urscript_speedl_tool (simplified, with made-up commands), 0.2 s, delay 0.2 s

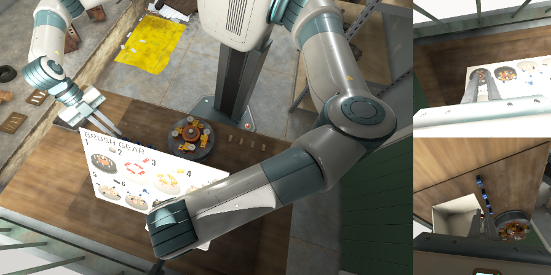R -304 626 309, 43 87 -24, 67 -13 73, 9. L -39 581 3, 0 100 0, -96 0 29, 20. Base. Camera 746, 3 90 43, 100 -3 0

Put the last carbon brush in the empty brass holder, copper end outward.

right: speedl(in_tool([-0.142, 0.177, 0.085, -0.09, 0.31, -0.75]), a=5)
right: rq_move(255)
left: speedl(in_tool([0.000, 0.000, 0.000, 0.00, 0.00, 0.00]), a=5)
left: rq_move(215)
set_base([0.000, 0.000, 0.00])
